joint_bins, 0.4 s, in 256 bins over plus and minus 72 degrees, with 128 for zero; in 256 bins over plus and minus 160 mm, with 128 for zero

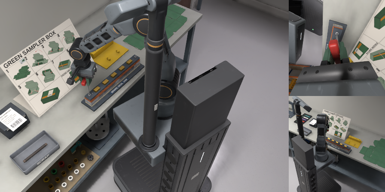R joints -42 8 123 0 50 91, 322 239 177, -1 -1 -100, 76 65 -1, 17. Torso joints 490. Base. Camera -544 569 1168, 50 -38 -77, -59 -81 2

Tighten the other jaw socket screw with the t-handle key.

128 128 128 128 127 41 0 128 128 128 128
